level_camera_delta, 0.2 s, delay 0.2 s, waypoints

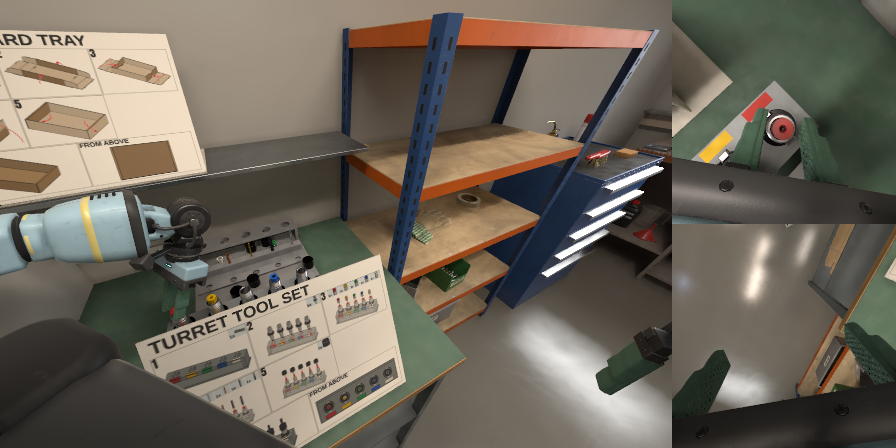R 360 300 85, -1 100 0, -87 -1 50, 110. L -350 450 310, -25 87 -44, -86 0 50, 31. Base. Camera 603, 0 58 81, 100 0 0

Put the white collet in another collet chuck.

R499500500501500500500 L505475500 B500500500
